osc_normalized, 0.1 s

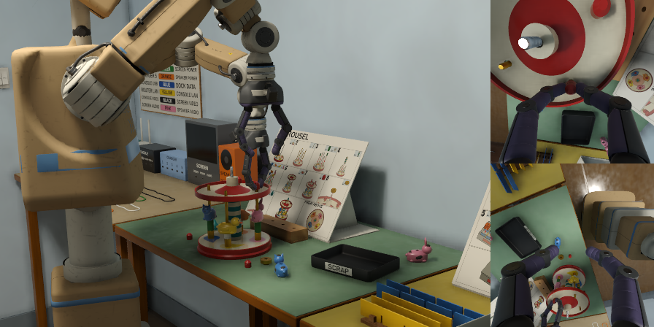R 370 -110 1111, 0 0 -100, -100 4 0, 37, tips 0 -27 145, 0 27 146. L 450 230 960, 0 0 -100, 81 59 0, 9, tips 0 11 144, 0 -14 146. Base. Camera -39 -1503 1356, 25 95 -18, 96 -26 -3

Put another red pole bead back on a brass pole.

[0.000, 0.000, 0.000, 0.000, 0.000, 0.000, 0.40, 0.000, 0.000, 0.000, 0.000, 0.000, 0.000, -0.002, 0.004, 0.011, 0.000, 0.000, 0.000, 1.00, 0.000, 0.000, 0.000, 0.000, 0.000, 0.000, 0.000, 0.000, 0.000]
